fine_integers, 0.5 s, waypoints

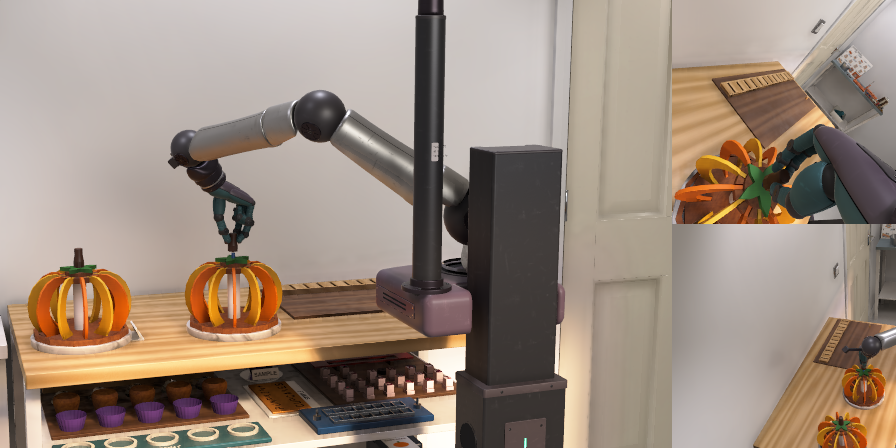R 506 362 210, 1 -3 -100, 34 -94 3, 9, tips 15 33 124, 24 57 125, 6 57 125, -10 42 56, -22 41 51. Base. Camera -1805 968 637, 93 -34 -17, -34 -94 0
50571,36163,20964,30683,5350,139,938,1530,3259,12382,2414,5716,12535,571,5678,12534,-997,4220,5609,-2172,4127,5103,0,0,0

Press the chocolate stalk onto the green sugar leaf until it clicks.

50589,36049,20368,30612,5328,109,0,1677,4339,12048,2278,5210,12336,643,5213,12320,-1045,4171,5654,-2109,4050,5174,-19,-9,0
